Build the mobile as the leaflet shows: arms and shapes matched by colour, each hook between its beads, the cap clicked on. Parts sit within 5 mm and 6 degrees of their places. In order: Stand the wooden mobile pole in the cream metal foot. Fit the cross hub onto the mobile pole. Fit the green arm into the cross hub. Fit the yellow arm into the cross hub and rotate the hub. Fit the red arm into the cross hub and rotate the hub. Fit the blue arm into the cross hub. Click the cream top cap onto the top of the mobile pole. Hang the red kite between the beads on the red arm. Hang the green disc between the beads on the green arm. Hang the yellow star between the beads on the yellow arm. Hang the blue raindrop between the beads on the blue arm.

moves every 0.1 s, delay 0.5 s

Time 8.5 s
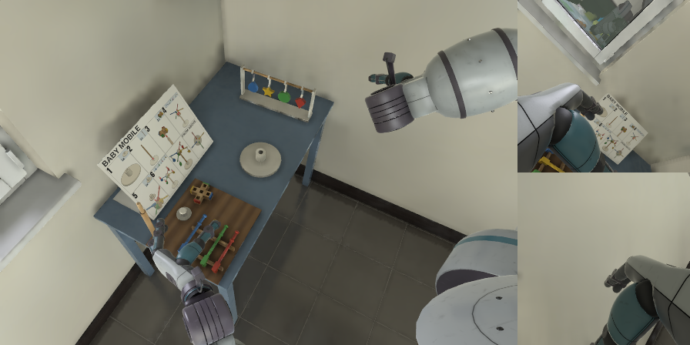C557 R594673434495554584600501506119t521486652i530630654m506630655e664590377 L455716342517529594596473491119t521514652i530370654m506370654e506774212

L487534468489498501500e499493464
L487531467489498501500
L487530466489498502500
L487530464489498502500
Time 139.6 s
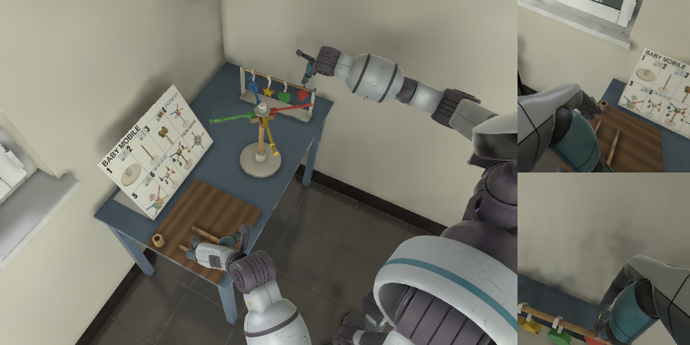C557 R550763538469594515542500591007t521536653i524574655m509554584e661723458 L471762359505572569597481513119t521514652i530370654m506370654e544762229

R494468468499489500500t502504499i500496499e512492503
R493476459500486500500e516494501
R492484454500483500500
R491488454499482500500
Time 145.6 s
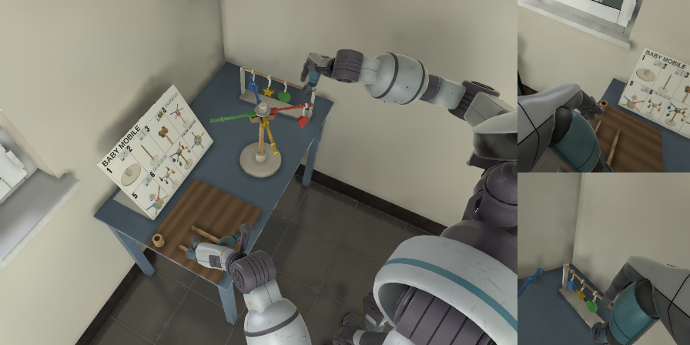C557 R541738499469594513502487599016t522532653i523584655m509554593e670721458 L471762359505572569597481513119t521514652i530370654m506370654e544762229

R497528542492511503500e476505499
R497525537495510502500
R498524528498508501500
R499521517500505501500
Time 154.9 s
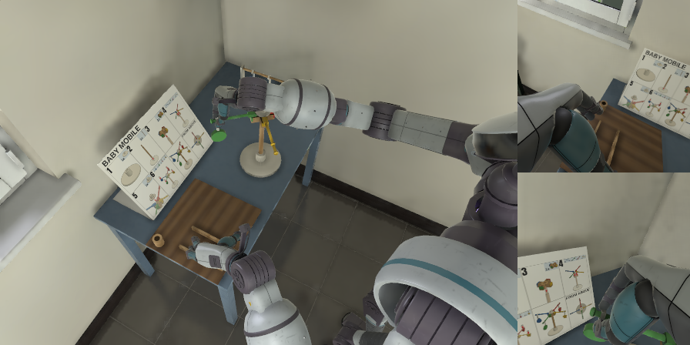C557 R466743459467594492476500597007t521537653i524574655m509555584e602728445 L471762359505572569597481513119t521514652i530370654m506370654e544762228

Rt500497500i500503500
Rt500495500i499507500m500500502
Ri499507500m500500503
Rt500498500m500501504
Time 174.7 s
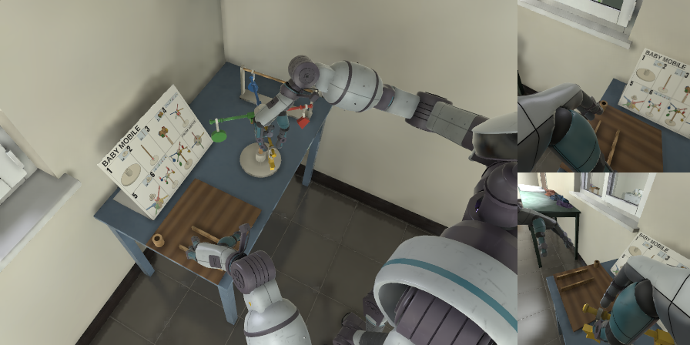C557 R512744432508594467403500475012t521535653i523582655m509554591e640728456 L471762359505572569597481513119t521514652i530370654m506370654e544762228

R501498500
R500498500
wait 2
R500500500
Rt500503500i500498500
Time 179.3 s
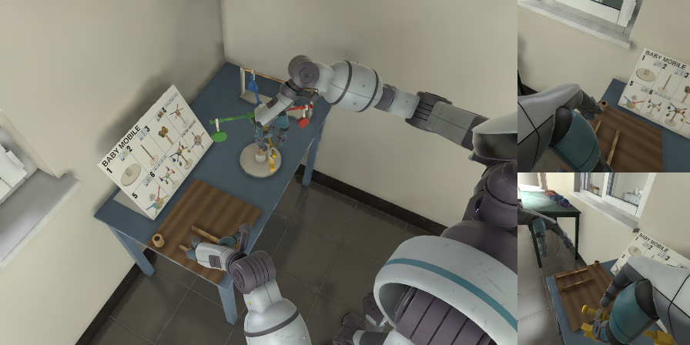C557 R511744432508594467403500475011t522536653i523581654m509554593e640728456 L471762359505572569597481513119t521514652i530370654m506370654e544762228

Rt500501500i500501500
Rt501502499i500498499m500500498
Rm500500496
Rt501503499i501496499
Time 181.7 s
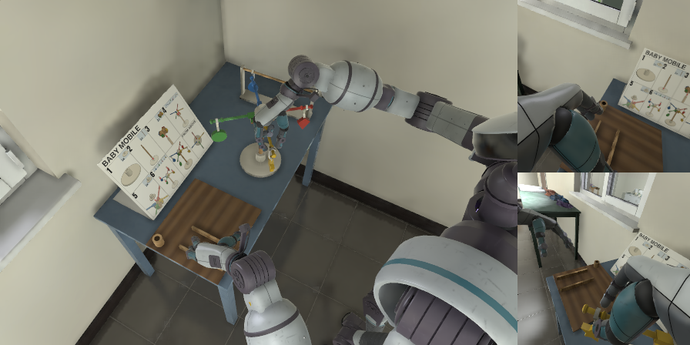C557 R511744432508594467403500475013t522535654i523582655m509554590e640728456 L471762359505572569597481513119t521514652i530370654m506370654e544762228

R501501500
R501503499
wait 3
R500500498
R499499496
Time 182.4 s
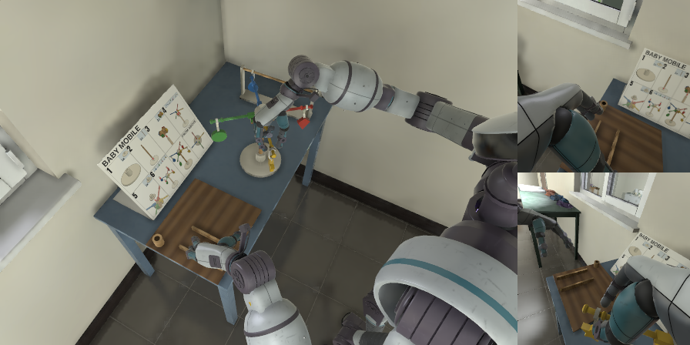C557 R512745432508594467403500475014t521534653i523582655m509554593e640728455 L471762359505572569597481513119t521514652i530370654m506370654e544762228

R499499496
R500499497
R500500498
hold
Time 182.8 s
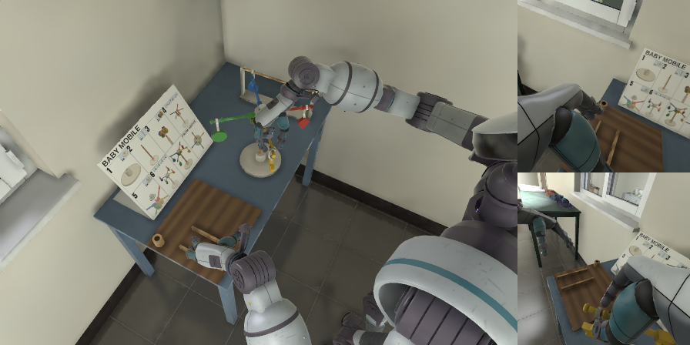C557 R512745432508594467403500475014t521534653i523582655m509554593e640728455 L471762359505572569597481513119t521514652i530370654m506370654e544762228

hold
hold
Rt500504500i500498500
Rt500506500i500496500
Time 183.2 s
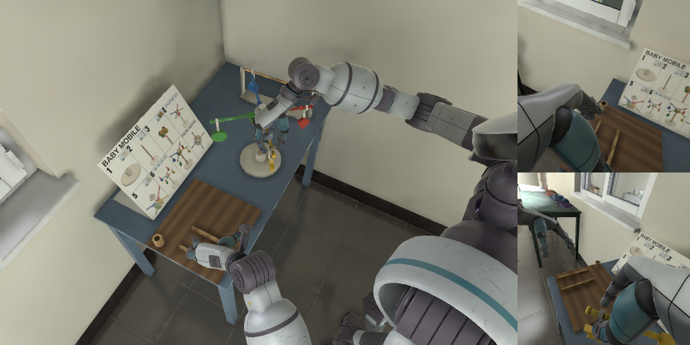C557 R512745430508594467403500475014t521534653i523582655m509554593e640728455 L471762359505572569597481513119t521514652i530370654m506370654e544762228

hold
Rt500505500i500496500
Rt500505500i500496500
Rt500501500i500499500
Rt500503499i500497499m500500497
Rm500499496
Rt500506498i501495499
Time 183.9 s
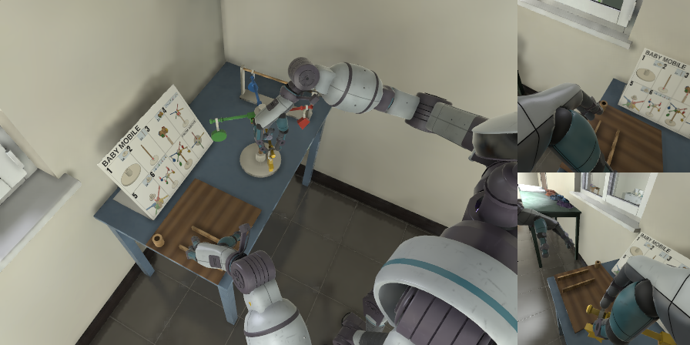C557 R511745430508594467403500475007t522539653i523579655m509554593e640728455 L471762359505572569597481513119t521514652i530370654m506370654e544762228

Rm500500496
Ri501495499
Rm500500497
Rm500501497
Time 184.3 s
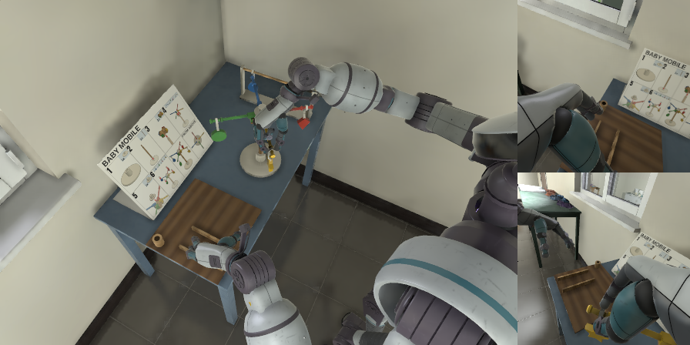C557 R511745430508594467403500475006t521540654i523578655m509554591e640728455 L471762359505572569597481513119t521514652i530370654m506370654e544762228

R500498500
R500493500
R500492499
R501497496
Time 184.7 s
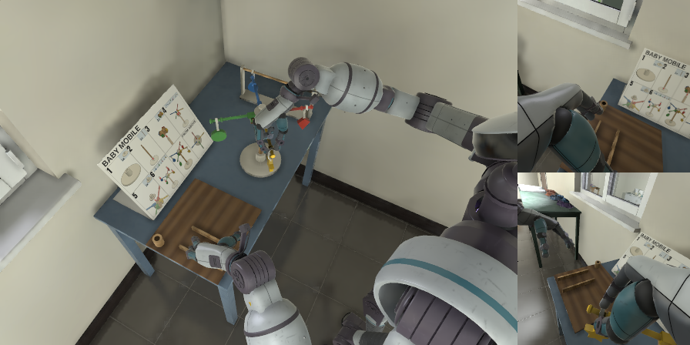C557 R511745430508594467403500475005t521541653i524578655m509554587e640728455 L471762359505572569597481513119t521514652i530370654m506370654e544762228

R501504495
R501507498
R500506500
hold
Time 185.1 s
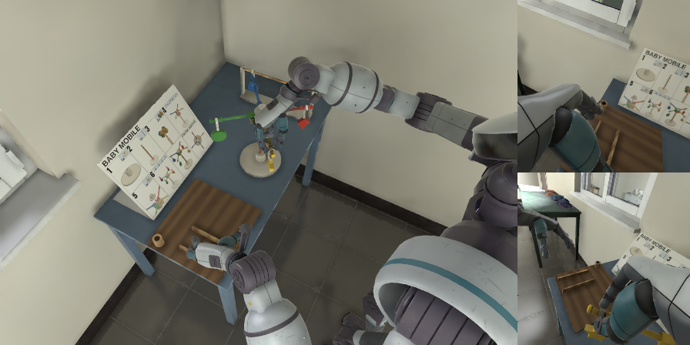C557 R511743430508594467403500475005t521541653i524578655m509555584e639728456 L471762359505572569597481513119t521514652i530370654m506370654e544762229

Rt501504499
hold
hold
R500498500
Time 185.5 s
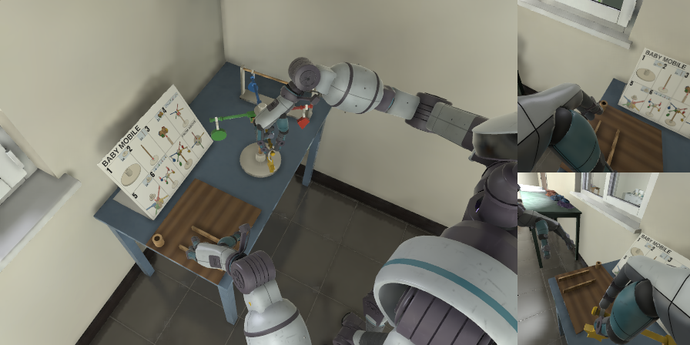C557 R512744429508594467403500475005t521541653i524578655m509555584e640729455 L471762359505572569597481513119t521514652i530370654m506370654e544762228

R500495500
R499495502
R499496503
hold
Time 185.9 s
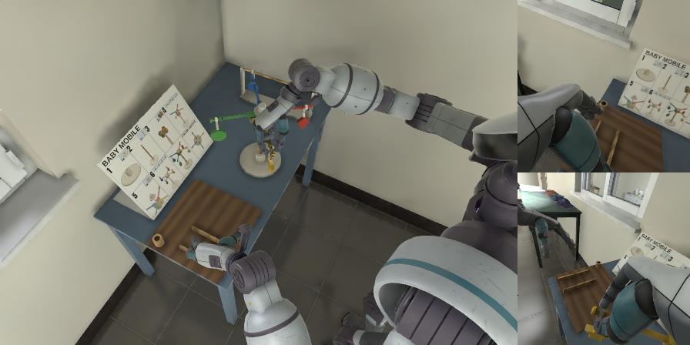C557 R512745429508594467403500475005t521541653i524578655m509555584e640729455 L471762359505572569597481513119t521514652i530370654m506370654e544762228

R500499501
hold
hold
R500503502
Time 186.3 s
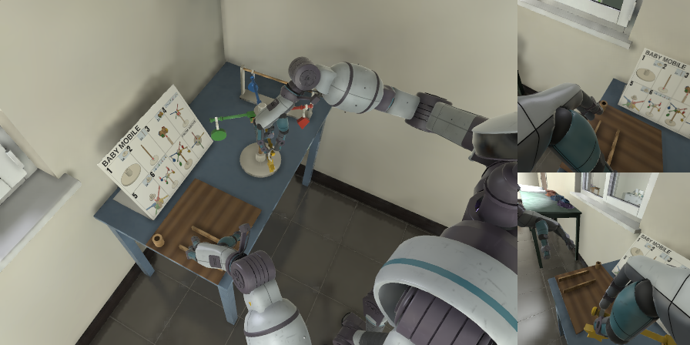C557 R512743429508594467403500475005t521541653i524578655m509555584e639728455 L471762359505572569597481513119t521514652i530370654m506370654e544762228

R500506503
R500505502
hold
Rt502505499i500495499
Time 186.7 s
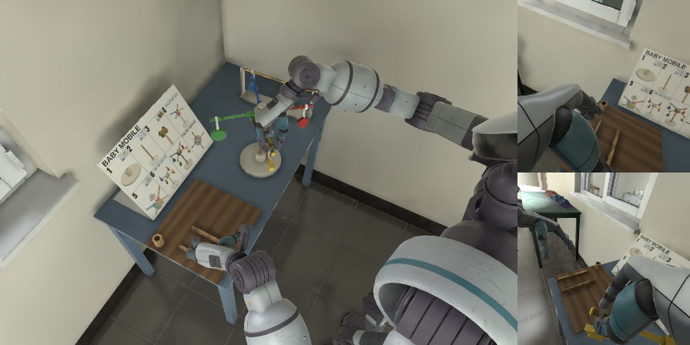C557 R512743430508594467403500475005t521541653i524578655m509555584e639728456 L471762359505572569597481513119t521514652i530370654m506370654e544762228

hold
hold
R500501498
R500501497
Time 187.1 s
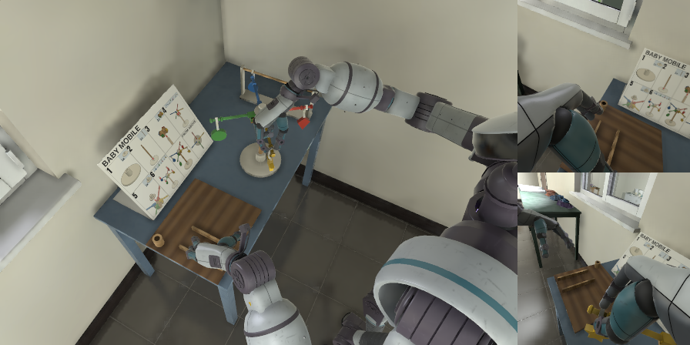C557 R512744431508594467403500475005t521541653i524578655m509555584e640728455 L471762359505572569597481513119t521514652i530370654m506370654e544762228

R501501496
R501500496
hold
hold
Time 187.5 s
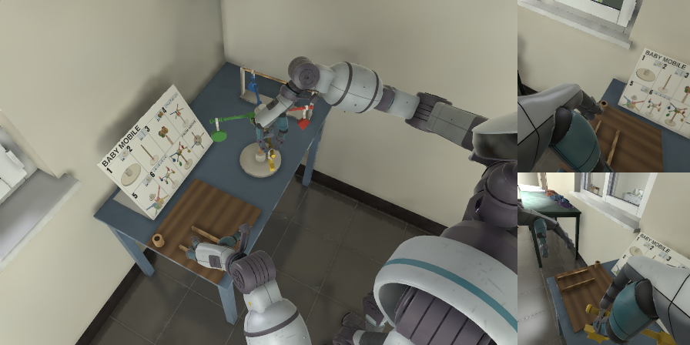C557 R512744430508594467403500475005t522541653i523578655m509555584e640728455 L471762359505572569597481513119t521514652i530370654m506370654e544762228

hold
Rt500502500i500497500
Rt499500500i500499500
Rt500499500i500501500
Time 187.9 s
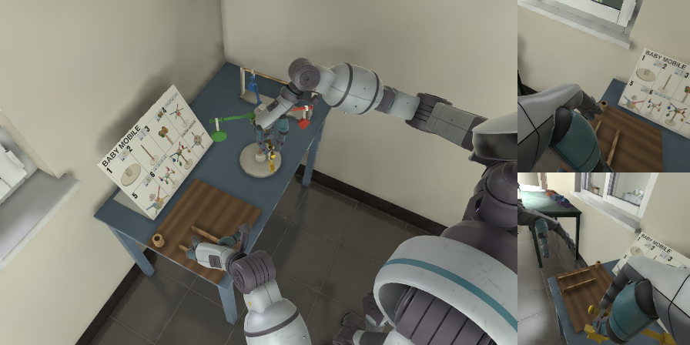C557 R512745429508594467403500475005t522541653i523578655m509555584e640729455 L471762359505572569597481513119t521514652i530370654m506370654e544762228

hold
Rt501499500i500501500
Ri500502500
Rt500495500i499505500
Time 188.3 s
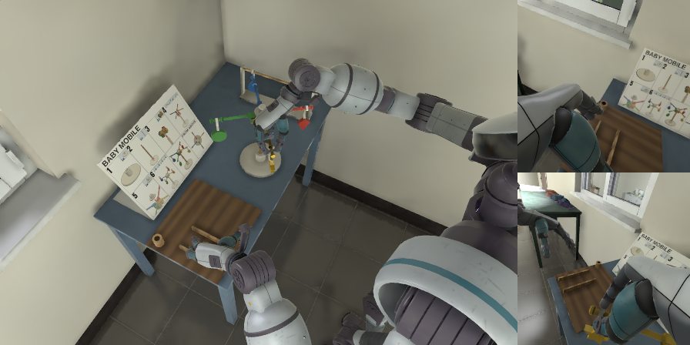C557 R512745429508594467403500475006t522540654i523578656m509555584e640729455 L471762359505572569597481513119t521514652i530370654m506370654e544762228

Rt499494500m500499504
Rm500498505
Rm500498505
Rt500499500m500500503
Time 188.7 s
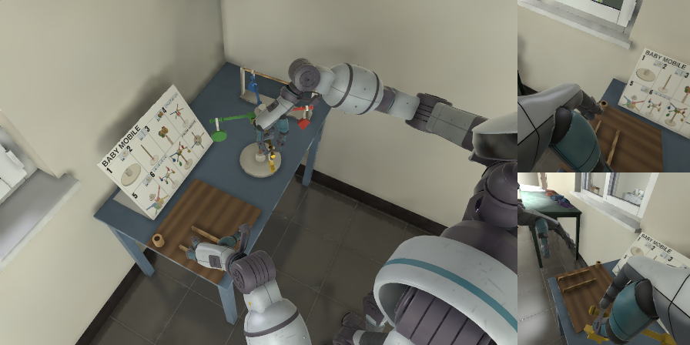C557 R512745429508594467403500475008t523539653i523580655m509555584e640729455 L471762359505572569597481513119t521514652i530370654m506370654e544762228

Rm500500503
Rm500501502
Rm499501502
hold
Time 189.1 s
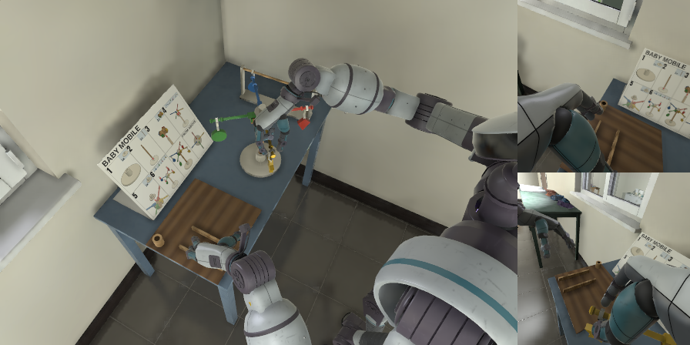C557 R512745429508594467403500475015t522533653i522584655m509553589e640729455 L471762359505572569597481513119t521514652i530370654m506370654e544762228

Rm500501501
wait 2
Re503492506
Re506481514
Re507474517
Re507474517
Re506473516
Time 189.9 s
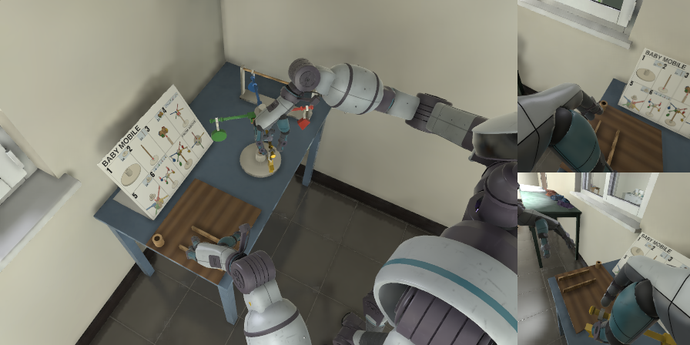C557 R512745429508594467403500475016t522533653i522585655m509554592e640729455 L471762359505572569597481513119t521514652i530370654m506370654e544762228

Re506474515
Re504476512
hold
hold
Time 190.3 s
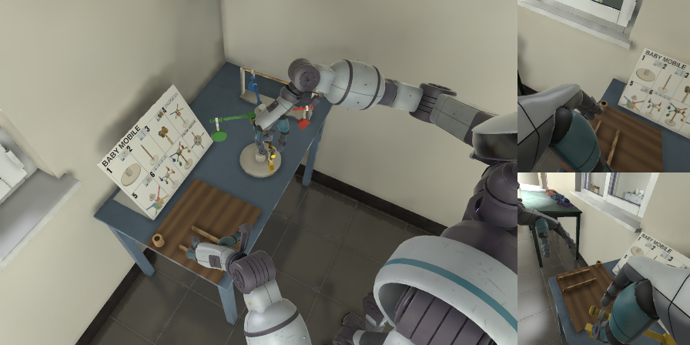C557 R512744429509594467403500475016t522533653i522585655m509554592e642719461 L471762359505572569597481513119t521514652i530370654m506370654e544762229

hold
R499485501t500499500
R499471503500501501500
R499464512500506501500e503483508
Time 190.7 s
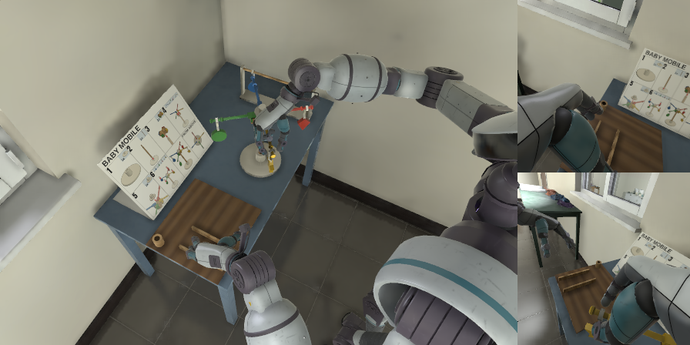C557 R512745429509594467403500475016t522533653i522585655m509554592e644710466 L471762359505572569597481513119t521514652i530370654m506370654e544762228

R500470522500511500500e509482508
R499477532502515502500
R499486536504517503500
R500492535505517504500
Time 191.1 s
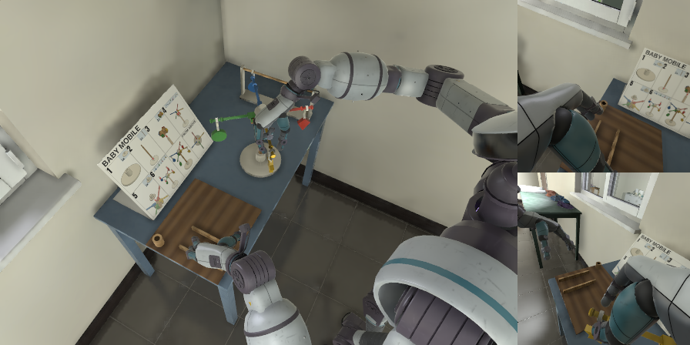C557 R511738429508594467403499476017t522532653i522585655m509554592e644708467 L471762359505572569597481513119t521514652i530370654m506370654e544762229

R500494531506516505500
R499497528508516506500
R499499526509516506500
R500500524510515506500
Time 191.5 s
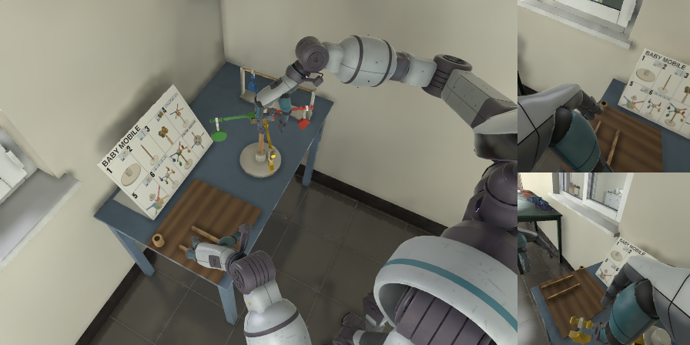C557 R511729442499595469400498496017t522532653i522585655m509554592e649702470 L471762359505572569597480513119t521514652i530370654m506370654e544762228

R500501524510514506500
R500502523511514507500
R500503521511514506500
R500505520512514505500
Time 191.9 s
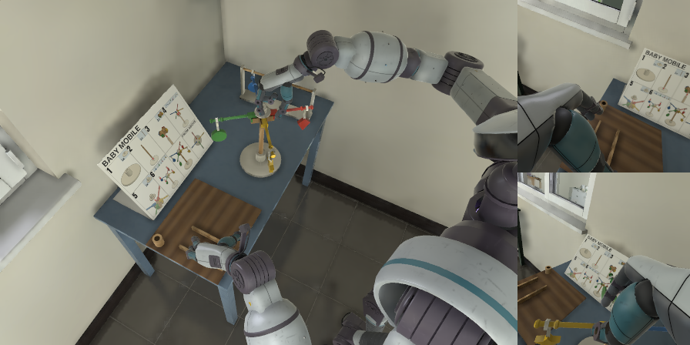C557 R510727455485597480402489519017t522532653i522585655m509554592e656701470 L471762359505572569597480513119t521514652i530370654m506370654e544762228

R499505521512514505500
R498507522511515505500
R498507524510515504500
R498508526508516505500
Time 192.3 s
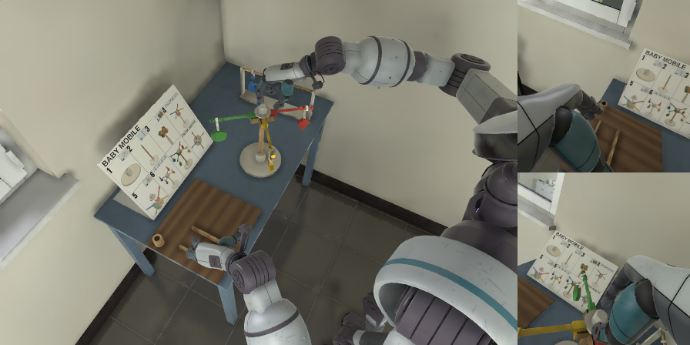C557 R510727465474597498410477536017t522532654i522584655m509554592e661703469 L471762359505572569597480513119t521514652i530370654m506370654e544762228

R499509527505517505500e493517493
R499512528502518505500e490517493
R498512528500518506500
R498512528498518506500
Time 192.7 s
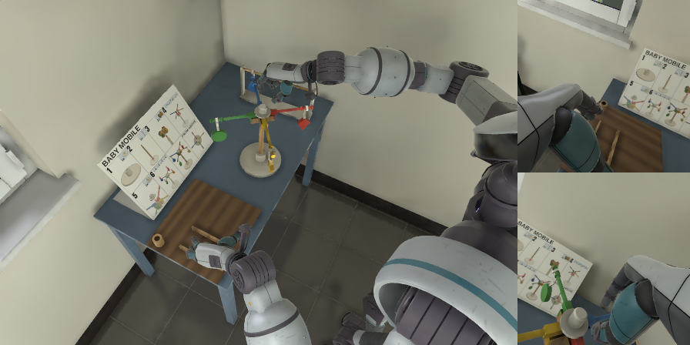C557 R509729476470594518421465550017t522532654i522584655m509554592e660709466 L471762359505572569597481513119t521514652i530370654m506370654e544762228

R498511527496517506500
R498512527494516505500
R499512528493516505500
R499513527492516504500
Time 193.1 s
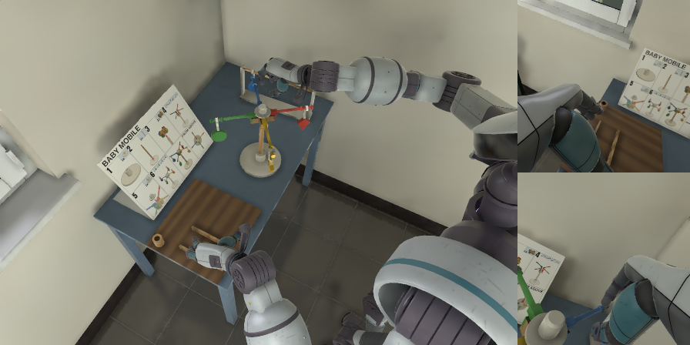C557 R508733489468590528439457567017t522532654i522585655m509554592e657716463 L471762359505572569597481513119t521514652i530370654m506370654e544762229

R499513527490515504500e482506496
R498512528489514504500
R498512529489514503500
R498514529488514503500
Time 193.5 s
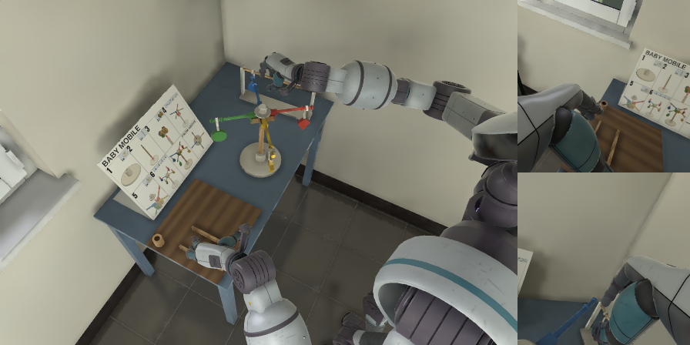C557 R507737500467590528460460583017t522532654i522584655m509554592e651722460 L471762359505572569597481513119t521514652i530370654m506370654e544762229

R497513531488514503500
R498514533489514503500
R497516534490514503500
R497517536492515502500e471496499
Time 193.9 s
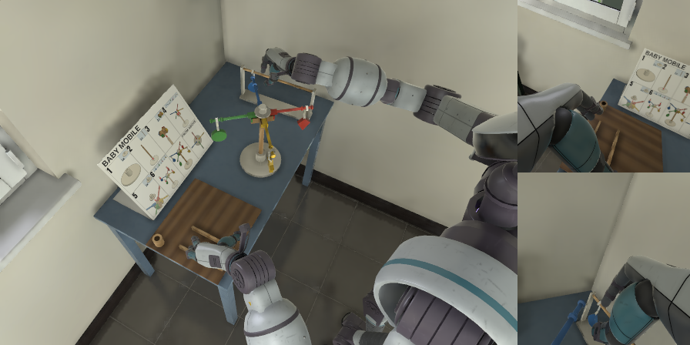C557 R507742512467592520481473594017t522532654i522584655m509554592e643724458 L471762359505572569597481513119t521514652i530370654m506370654e544762228

R497518537493517501500e468493499
R497520539494518501500e464492498
R496521539496518500500e461490496
R497520535498517500500
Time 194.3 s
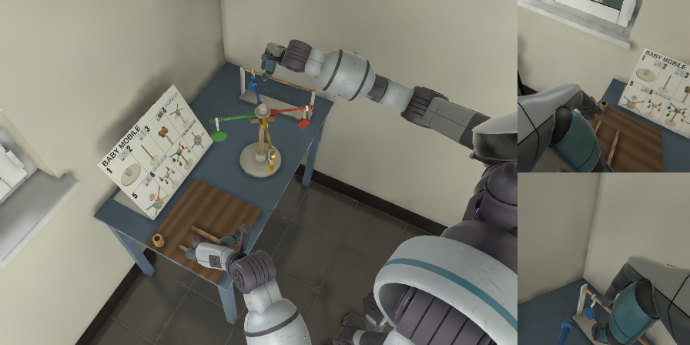C557 R506749526466593510502490599017t522532654i522584655m509554592e633725457 L471762359505572569597481513119t521514652i530370654m506370654e544762229

R497519529500515500500
R498518520501511499500
R499514512501506499500
R500508505
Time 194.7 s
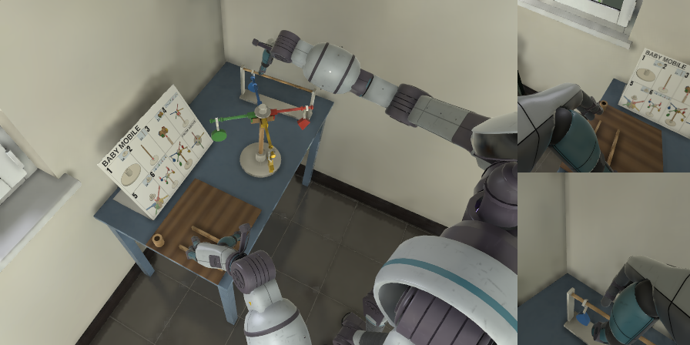C557 R504757543467594509526500596017t522532654i522585655m509554592e618721457 L471762359505572569597481513119t521514652i530370654m506370654e544762229

hold
hold
R499500500501500500500
hold
